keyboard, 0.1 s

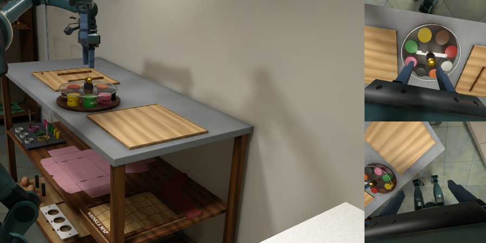R -281 200 1266, 0 100 0, 16 0 -99, 110. L -349 376 1613, 0 100 0, -51 0 86, 57. Base. Camera 1368, 2 35 94, 100 -6 0

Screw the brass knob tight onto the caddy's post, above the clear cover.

L> d3 r9 s11
